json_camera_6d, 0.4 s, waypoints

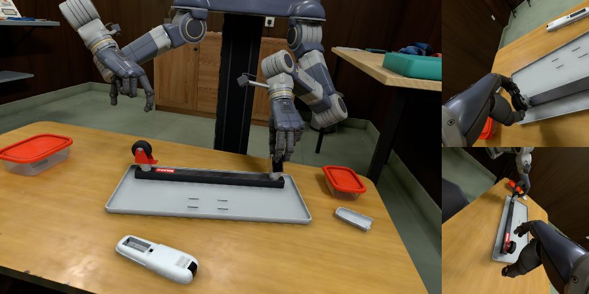R -234 -114 747, -8 91 40, 96 17 -21, 83, tips 14 -3 125, 23 95 126, 7 96 126, -10 40 66, -22 39 59. L 147 15 756, -7 91 41, -21 -41 89, 40, tips 15 -19 124, 24 -73 126, 7 -74 125, -10 -43 56, -22 -42 51. Base. Camera 901, 8 -91 -40
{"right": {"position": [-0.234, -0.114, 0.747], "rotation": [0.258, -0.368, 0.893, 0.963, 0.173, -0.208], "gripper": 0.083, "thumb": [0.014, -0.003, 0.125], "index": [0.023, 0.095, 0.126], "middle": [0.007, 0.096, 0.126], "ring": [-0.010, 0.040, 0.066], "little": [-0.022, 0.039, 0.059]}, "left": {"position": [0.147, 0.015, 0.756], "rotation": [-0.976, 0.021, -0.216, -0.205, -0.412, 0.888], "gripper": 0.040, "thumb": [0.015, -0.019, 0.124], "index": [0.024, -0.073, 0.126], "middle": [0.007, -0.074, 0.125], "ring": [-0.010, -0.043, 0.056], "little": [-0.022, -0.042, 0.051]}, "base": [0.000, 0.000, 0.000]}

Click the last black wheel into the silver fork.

{"right": {"position": [-0.234, -0.115, 0.747], "rotation": [0.258, -0.368, 0.893, 0.963, 0.173, -0.208], "gripper": 0.083, "thumb": [0.015, -0.003, 0.125], "index": [0.023, 0.095, 0.126], "middle": [0.006, 0.096, 0.126], "ring": [-0.010, 0.040, 0.066], "little": [-0.021, 0.039, 0.060]}, "left": {"position": [0.146, 0.028, 0.762], "rotation": [-0.976, 0.020, -0.215, -0.204, -0.410, 0.889], "gripper": 0.024, "thumb": [0.019, -0.059, 0.110], "index": [0.022, -0.054, 0.120], "middle": [0.006, -0.053, 0.117], "ring": [-0.010, -0.043, 0.057], "little": [-0.021, -0.041, 0.052]}, "base": [0.000, 0.000, 0.000]}
